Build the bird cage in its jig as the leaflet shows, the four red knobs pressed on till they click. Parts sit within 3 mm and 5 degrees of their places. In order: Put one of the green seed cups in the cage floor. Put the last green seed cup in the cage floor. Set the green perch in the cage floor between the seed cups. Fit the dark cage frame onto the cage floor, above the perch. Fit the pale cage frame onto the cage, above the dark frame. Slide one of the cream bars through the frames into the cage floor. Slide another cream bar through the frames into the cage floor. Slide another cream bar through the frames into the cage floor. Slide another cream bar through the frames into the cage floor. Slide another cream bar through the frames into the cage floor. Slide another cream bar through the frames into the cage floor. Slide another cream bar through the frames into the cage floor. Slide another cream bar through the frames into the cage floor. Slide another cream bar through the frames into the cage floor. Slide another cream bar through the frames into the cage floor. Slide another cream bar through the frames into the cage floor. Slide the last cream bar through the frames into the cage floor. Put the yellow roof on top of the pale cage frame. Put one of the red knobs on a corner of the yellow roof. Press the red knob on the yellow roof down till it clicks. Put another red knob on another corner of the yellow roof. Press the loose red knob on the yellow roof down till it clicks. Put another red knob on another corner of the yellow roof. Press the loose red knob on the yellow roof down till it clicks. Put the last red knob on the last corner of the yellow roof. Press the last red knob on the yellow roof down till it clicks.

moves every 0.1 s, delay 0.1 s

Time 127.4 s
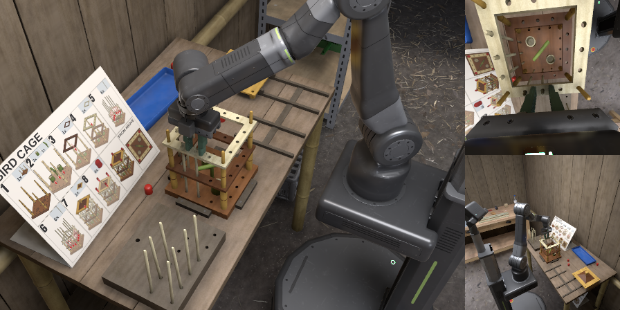C548 R479730457499600498589500454024e556617455

hold
R501497500
R501492500
R502486498
R502479495
R501480486
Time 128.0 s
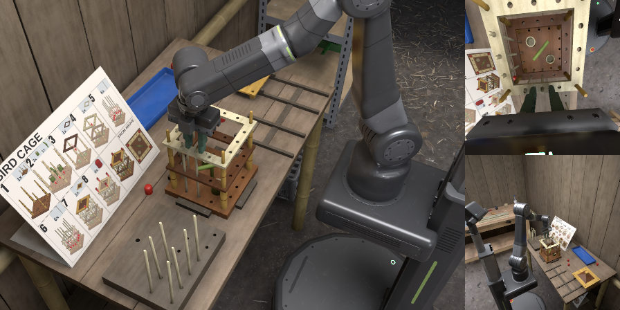C548 R480727457499600498589500454024e558616455

R501487474
R502494462501500499500
R503496454
R503497450
